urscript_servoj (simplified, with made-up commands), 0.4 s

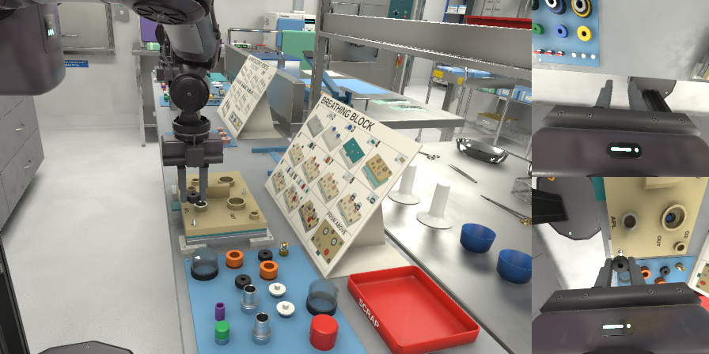R joints 95 38 -114 119 -70 -7 -101, 370 -132 968, 0 -1 -100, 100 1 0, 27. L joints 119 84 -127 117 -81 -2 -58, 368 390 1021, 0 0 -100, 0 -100 0, 27. Torso joints 839. Base. Camera 297 -837 1321, 27 87 -40, 96 -28 6
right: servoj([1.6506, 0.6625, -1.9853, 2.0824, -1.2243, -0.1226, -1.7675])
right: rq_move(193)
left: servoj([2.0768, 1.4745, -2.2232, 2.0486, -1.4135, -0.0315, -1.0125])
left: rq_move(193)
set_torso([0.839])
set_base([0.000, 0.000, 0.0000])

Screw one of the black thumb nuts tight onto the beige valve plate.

right: servoj([1.6524, 0.6714, -1.9841, 2.0867, -1.2199, -0.1234, -1.7721])
right: rq_move(255)
left: servoj([2.1021, 1.4783, -2.2296, 2.0526, -1.4290, -0.0226, -1.0117])
set_torso([0.834])
set_base([0.000, 0.000, -0.0002])
